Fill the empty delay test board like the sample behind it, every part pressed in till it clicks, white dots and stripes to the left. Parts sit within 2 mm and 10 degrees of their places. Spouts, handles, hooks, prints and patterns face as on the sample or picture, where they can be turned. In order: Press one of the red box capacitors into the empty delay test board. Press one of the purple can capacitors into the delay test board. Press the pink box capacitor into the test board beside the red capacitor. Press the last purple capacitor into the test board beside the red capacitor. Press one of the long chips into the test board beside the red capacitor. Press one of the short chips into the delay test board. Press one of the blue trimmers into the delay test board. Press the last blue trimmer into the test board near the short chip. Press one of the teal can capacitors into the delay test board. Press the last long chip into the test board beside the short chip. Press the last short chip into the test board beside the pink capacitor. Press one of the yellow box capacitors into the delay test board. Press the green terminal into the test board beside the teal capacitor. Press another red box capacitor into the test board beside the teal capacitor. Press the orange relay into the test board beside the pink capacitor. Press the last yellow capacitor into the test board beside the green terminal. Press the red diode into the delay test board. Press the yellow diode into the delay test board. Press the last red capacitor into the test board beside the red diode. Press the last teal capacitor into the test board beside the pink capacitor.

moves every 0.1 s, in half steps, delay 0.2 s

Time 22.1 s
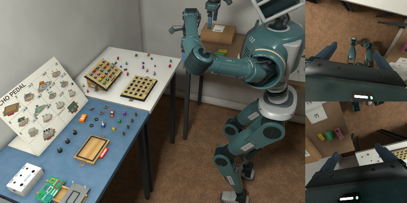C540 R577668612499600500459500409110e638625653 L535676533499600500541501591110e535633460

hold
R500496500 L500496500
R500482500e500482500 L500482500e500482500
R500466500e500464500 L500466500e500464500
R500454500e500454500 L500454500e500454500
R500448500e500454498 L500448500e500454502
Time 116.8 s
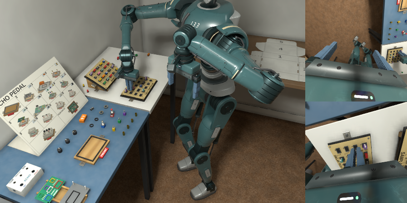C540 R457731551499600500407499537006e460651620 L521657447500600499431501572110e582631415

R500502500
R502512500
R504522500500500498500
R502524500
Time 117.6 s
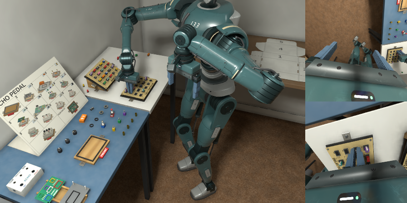C540 R457736551499600500407500537006e460654619 L521657447500600499431501572110e582631415

R500532502
R500518502
R500504502
R500502502
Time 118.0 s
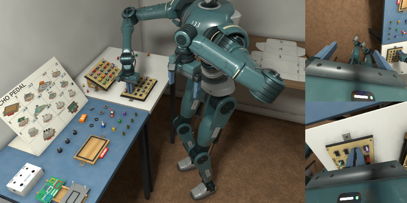C540 R457736551499600500407499536006e460654619 L522657447500600499431501572110e582631415

hold
hold
hold
R500500500502500500513
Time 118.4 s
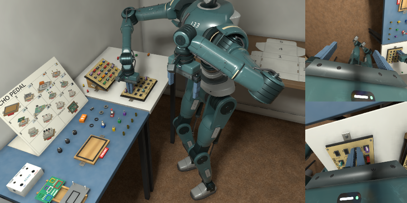C540 R457736551499600499407500537006e461654620 L521657447500600499431501572110e582631415

hold
R500500500500500500500
hold
R500496502
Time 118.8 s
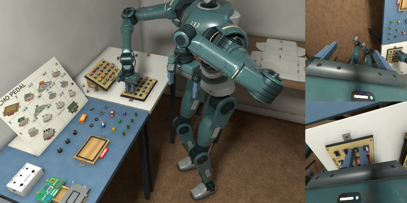C540 R457736551499600500407499537019e460654619 L521657447500600499431501572110e582631415

R503476510500494500500e499480510
R506454523500488500500e502466526
R500442544500484500500
R490438565500482500500
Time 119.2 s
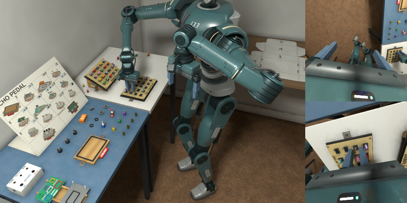C540 R458731553499600500405499533019e461650622 L521657447500600499431501572110e582631415

R480444583500480500500
R471454592502478498500
R465464595502478498500
R461472595502480500500
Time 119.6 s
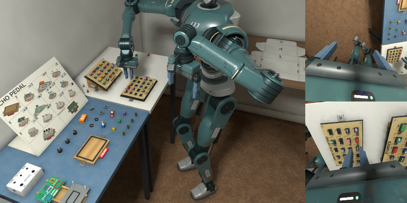C540 R454719570499600500402499518019e467643639 L521657447500600499431501572110e581631415

R457480596502480500500e548484565
R455486598502480500500e547486557
R453492596500478500500
R453496596500478500500
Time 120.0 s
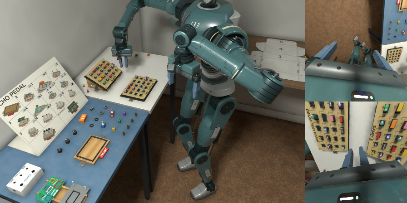C540 R445715590499600500400499503019e478639654 L521657447500600499431501572110e582631415

R451500596502480500500
R449506594502480500500
R447514592502478500500
R445518589502478500500
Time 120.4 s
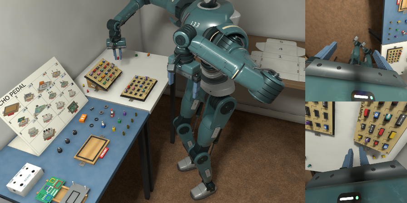C540 R436714608499600501400499490019e484640660 L521657447500600499431501572110e582631415

R444526585500478502500
R444536579500478502500
R446548565502478500500e476508480
R449558551502480500500e467514471
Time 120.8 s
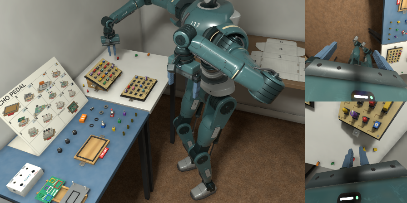C540 R423720629499600500404499472019e486642661 L521657447500600499431501572110e582631415

R459558528500482502500e469518471
R473552512500486502500
R486528501500492502500
R496510500
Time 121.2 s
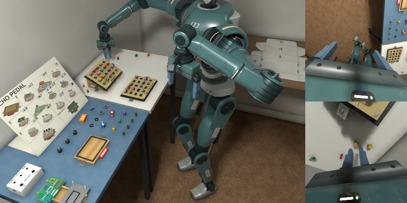C540 R414732637498600501408499460019e479645655 L521657447500600499431501572110e581631415

hold
hold
R509512495500500498500
R517524494498502496500
R514528495
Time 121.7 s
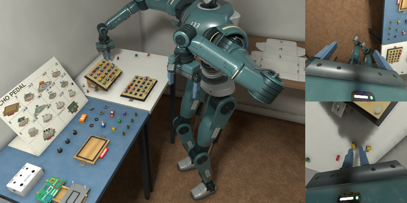C540 R414733637498600501409498459019e479646655 L521657447500600499431501572110e581631415

R504522498
R500518498
R500514498
hold
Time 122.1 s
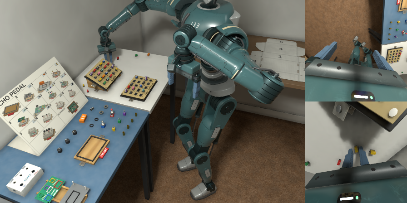C540 R416738636500600500408500460019e479648654 L521657447500600499431501572110e581631415

hold
hold
R500500500500500500481
hold
hold
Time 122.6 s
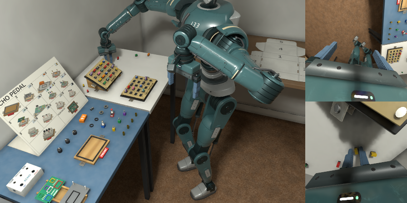C540 R416740636500600500408500460019e478648653 L521657447500600499431501572110e581631415

hold
hold
hold
R512496505500504500500
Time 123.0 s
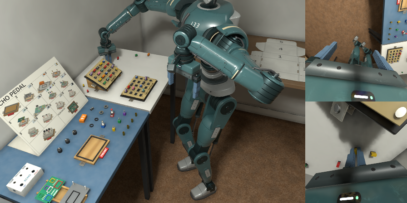C540 R416740636500600500408500460007e478648653 L521657447500600499431501572110e581631415

R533490511500512500500
R556484501500520502500
R570480478500524502500
R577478453500528500500
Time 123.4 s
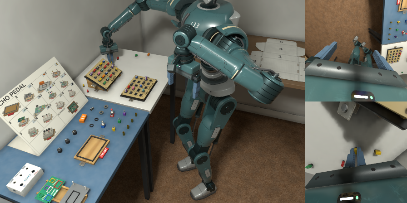C540 R421739637499600500406500465007e481647656 L521657447500600499431501572110e581631415

R573480432500528498500
R564484420500528498500
R558486415500530500500
R555488411500530500500
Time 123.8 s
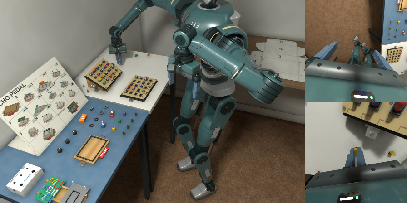C540 R438734623499600500401499487007e489644664 L521657447500600499431501572110e581631415

R553488408498530500500e476498482
R549490406498530500500e466500473
R547490406500528500500e459500466
R545494408500528500500
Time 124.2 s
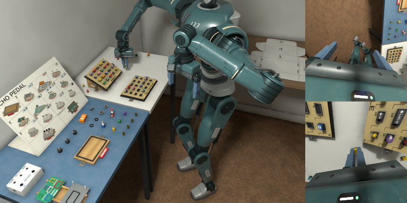C540 R449731603498600500400498509007e485644660 L521657447500600499431501572110e581631415

R541494409500530500500
R535498421500528500500
R526504434498524500500
R518506457498516500500
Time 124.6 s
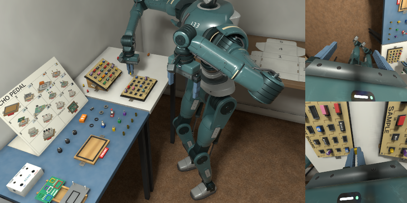C540 R458730585498600501404498529007e475646651 L521657447500600499431501572110e581631415

R508502483
hold
R500500500
hold
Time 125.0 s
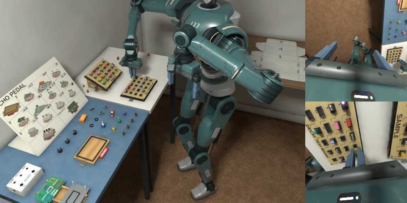C540 R460731579498600500407499536007e472648647 L521657447500600499431501572110e581631415

R500506500
R502518498500502498500
R504524498
R504522500
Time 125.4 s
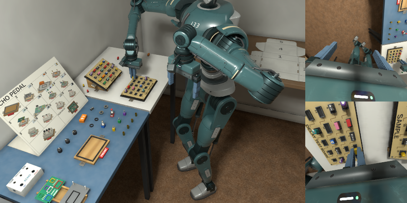C540 R460732579499600500407499536007e472648647 L521657447500600499431501572110e581631415

R500518500
R500518500
R500520500
R500528500
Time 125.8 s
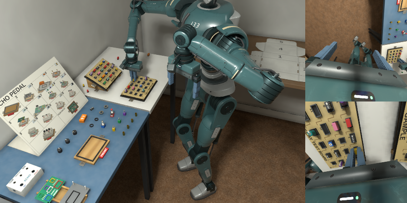C540 R461736579499600500407499537007e472650645 L521657447500600499431501572110e581631415

R500522500
R500508500
R500500500
hold
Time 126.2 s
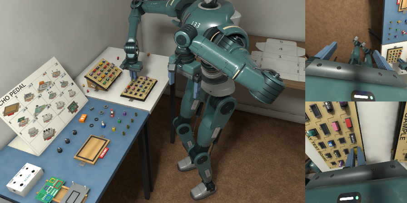C540 R461736579499600500407499537007e472650645 L522657447500600499431501572110e582631415

R500500500498500500500
hold
hold
R500500500500500500511
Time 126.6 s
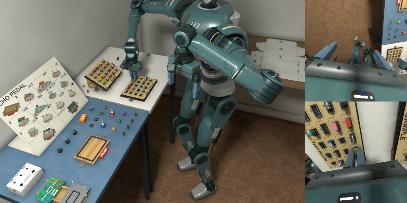C540 R461736579499600499407500537007e472650646 L521657447500600499431501572110e581631415

hold
hold
hold
R500490500
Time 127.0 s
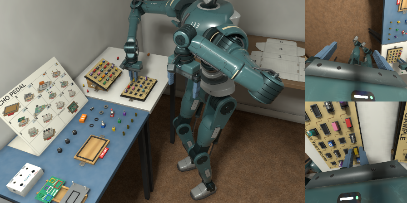C540 R461736579499600499407500537018e472650646 L521657447500600499431501572110e581631415

R500474500
R500468518500504500500
R499474552500512500500e534476545
R499484580500518500500
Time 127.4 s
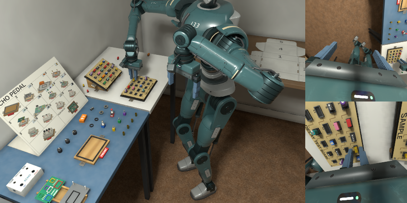C540 R461731580499600499407500538018e473648648 L521657447500600499431501572110e581631415

R497490594500524500500
R497496602502526500500
R497498602502528500500
R499502602500528500500
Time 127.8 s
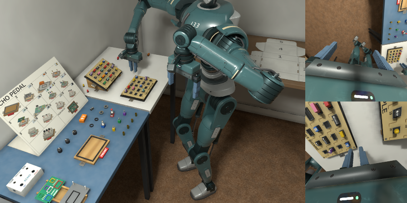C540 R460729596499600499414499550018e483645659 L521657447500600499431501572110e581631415

R497502602500528500500
R496504604502526500500
R495504602502526502500
R497506602502528502500
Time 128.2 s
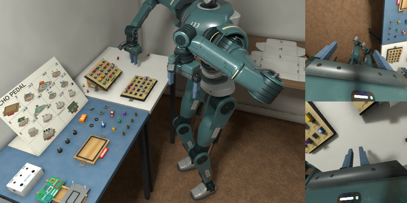C540 R460729621499600500427499569018e504642672 L521657447500600499431501572110e582631415

R496506604500528500500
R495508600500526500500
R495510596502526500500
R496512584502526500500e528500507 Le500498500
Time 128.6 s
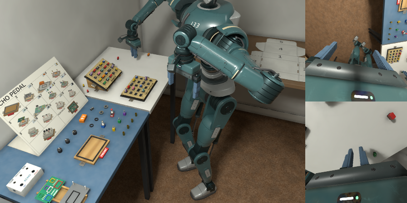C540 R459731643498600500443499582018e516640676 L521657447500600499431501572110e581631415

R496512568502522502500
R496510544500514502500
R500506520
hold
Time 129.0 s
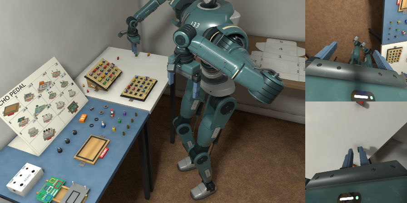C540 R458733658498600500456498590018e520640677 L521657447500600499431501572110e582631415

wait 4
R500500498
hold
hold
hold
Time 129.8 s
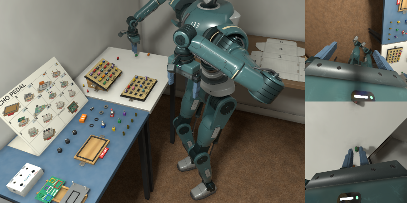C540 R458734658498600501457498590018e520640677 L521657447500600499431501572110e582631415

R510514503498502498500
R518526506
R514528505498500498500
R504522502
R500516500
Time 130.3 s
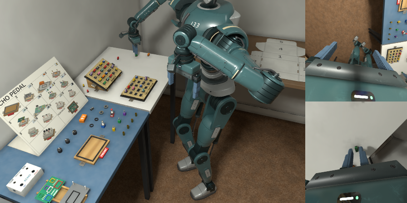C540 R460736658499600500458500591018e520640677 L521657447500600499431501572110e582631415

R500512500
R500506500
hold
hold
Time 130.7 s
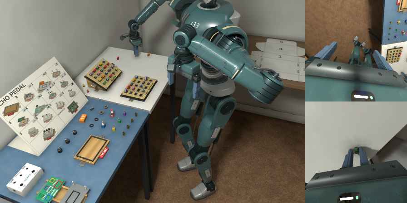C540 R461740659499600499457500590018e517640676 L521657447500600499431501572110e582631415

R500500500500500500481
hold
hold
hold
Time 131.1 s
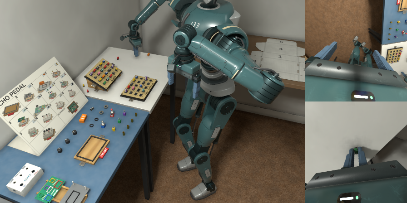C540 R460740659499600499457500590008e517640676 L521657447500600499431501572110e582631415

R500498498
R502486480500494500500
R504474456500490500500
R506470430500486500500
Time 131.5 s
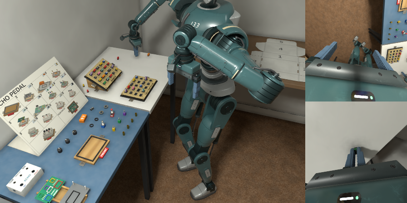C540 R461739657499600499456500590008e518640676 L521657447500600499431501572110e582631415

R508474410500482500500
R509480398500480500500
R510484392500480500500
R510486390500480498500
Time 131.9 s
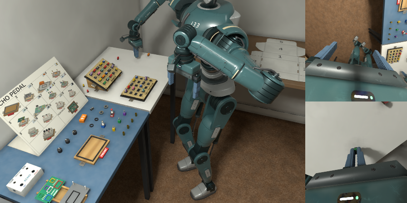C540 R462733639499600500445500584008e515640676 L521657447500600499431501572110e582631415

R510488392500480500500
R510490392500480500500
R510492390500480500500e419512462
R510494390500482500500e414508454
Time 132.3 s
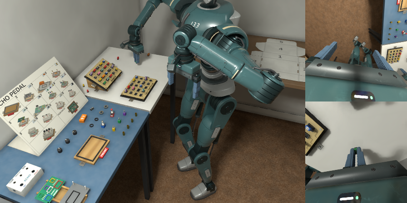C540 R465731616499600500433499574008e502643671 L521657447500600499431501572110e582631415

R510492390500482500500e413510444
R510494392498480500500e416512434
R510496390498480500500e417514424
R510496390500480500500e418512412
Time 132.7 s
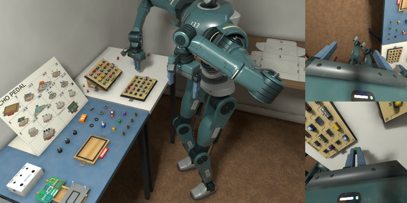C540 R467729593499600500423499564008e484645659 L521657447500600499431501572110e582631415

R510496388500480500500
R510498390498482500500
R512500391498482500500
R510502394500480500500
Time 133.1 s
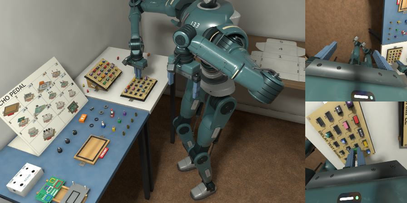C540 R469729570499600500415499552008e467649639 L521657447500600499431501572110e582631415

R509506400500480500500e463510396
R508510418498484500500
R506514440498488500500
R505510468498492500500
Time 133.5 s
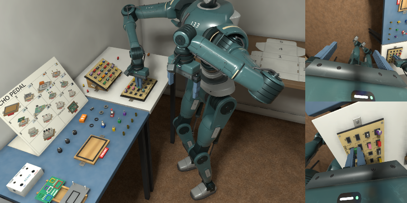C540 R470730549499600500408499540008e460651618 L521657447500600499431501572110e582631415

hold
hold
hold
hold
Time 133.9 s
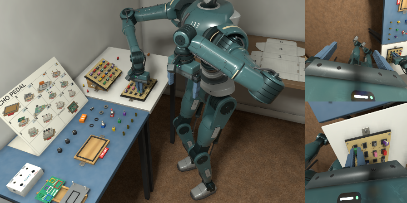C540 R471731545499600500407499537008e459653614 L521657447500600499431501572110e582631415

hold
R498500502
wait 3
R502512500
R504522500500500498500
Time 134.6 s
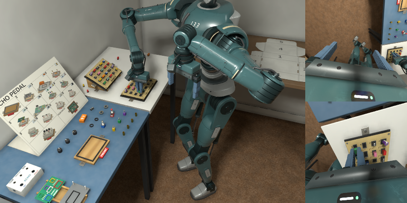C540 R471731545499600500407499537008e459653614 L521657447500600499431501572110e582631415

R504524500
R502518500
R500516500
R500518500
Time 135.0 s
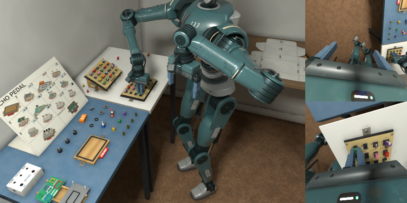C540 R471735545500600500407500537007e459655614 L521657447500600499431501572110e582631415

R500524500
R500528502
R500516502
R500502502
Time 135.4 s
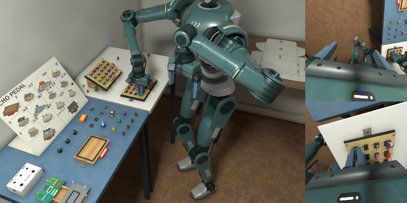C540 R471736545499600500407499537008e460656613 L522657447500600499431501572110e582631415

R500500502
hold
hold
hold
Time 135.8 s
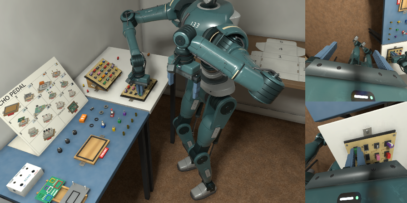C540 R471736545500600500407500537007e460656614 L521657447500600499431501572110e582631415

R500498502502500500511
hold
hold
R500500498
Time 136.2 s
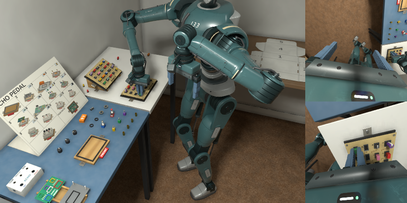C540 R471736545499600500407499537014e459656613 L521657447500600499431501572110e582631415

R500496500
R503478510
R506458525500498500500
R501450550
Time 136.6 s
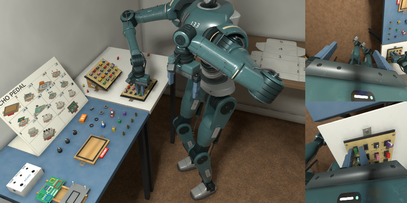C540 R471735546499600500407499537018e459655615 L521657447500600499431501572110e582631415

R491454575500496500500
R481464593500496500500e529460597
R475476600500496500500
R470486602502496500500
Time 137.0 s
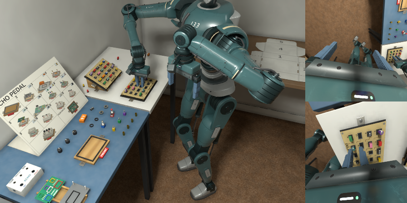C540 R471725558499600500406499535018e463647631 L521657447500600499431501572110e582631415

R466492601502496500500
R464496601502496500500
R462500601502496500500
R463504599502496500500
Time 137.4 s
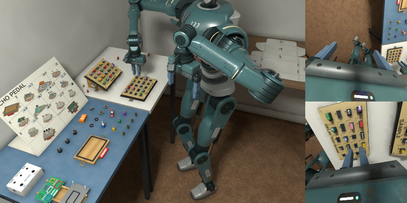C540 R465722577499600500405499532018e472644647 L521657447500600499431501572110e582631415

R461506599502494500500
R461508599
R459508597500496500500
R457510596500496500500
